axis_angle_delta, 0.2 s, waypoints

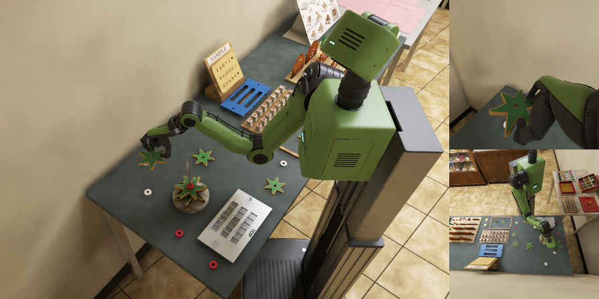R 593 -144 208, 18 32 -93, 89 -45 2, 26, tips 16 19 107, 16 75 108, 6 45 62, -10 43 55. Base. Camera 336 644 1159, 1 -65 -76, -100 -2 1

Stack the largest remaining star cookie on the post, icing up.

position: -8.5 1.5 3.4; rotation: 0.00 0.00 1.00 1.5; gripper: 1.1; thumb: 0.1 1.5 -0.4; index: 0.2 -1.5 -0.5; middle: 0.0 0.0 0.0; ring: 0.0 0.0 0.0
base: 0.0 0.0 0.0
